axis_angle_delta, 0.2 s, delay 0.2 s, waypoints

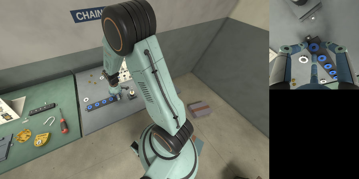R 401 -23 29, -1 0 -100, -14 99 0, 41, tips 0 -28 147, 24 15 147, -24 14 146. Base. Camera 24 159 672, 41 -41 -82, -71 -71 0

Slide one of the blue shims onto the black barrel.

position: 0.0 0.0 -0.3; rotation: -0.21 -0.41 0.89 0.3; gripper: 3.5; thumb: 0.0 0.5 0.0; index: -0.5 -0.3 0.0; middle: 0.4 -0.2 0.0
